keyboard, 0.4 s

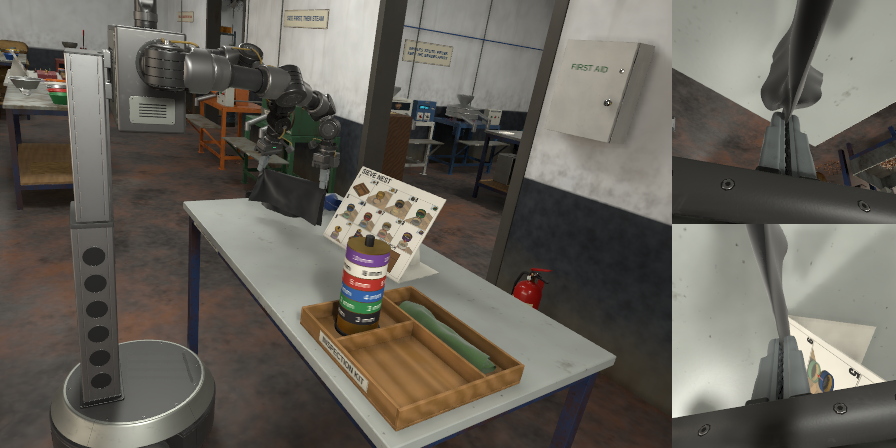R 7 461 1695, 0 100 0, 55 0 84, 2. L -245 463 1861, -28 94 18, -55 0 -83, 2. Base. Camera 654, 4 34 94, 99 -12 0

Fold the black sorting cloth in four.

R> x1 L> x2
